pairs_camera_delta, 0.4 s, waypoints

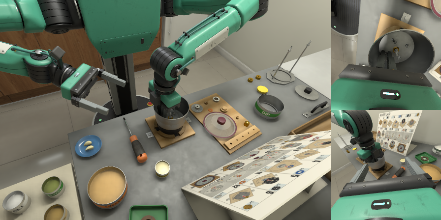R -149 -41 524, 92 38 8, -23 71 -67, 110. L -11 14 646, -7 67 74, 59 63 -51, 8. Base. Camera 550, 6 -67 -74

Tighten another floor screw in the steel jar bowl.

R: position x=+0 y=+0 z=+0 | L: position x=+2 y=+2 z=+0 rotation rx=-3.8 ry=+35.9 rz=+38.5 grip=-8 | base forward=+0 left=+0 turn_left=+0.0
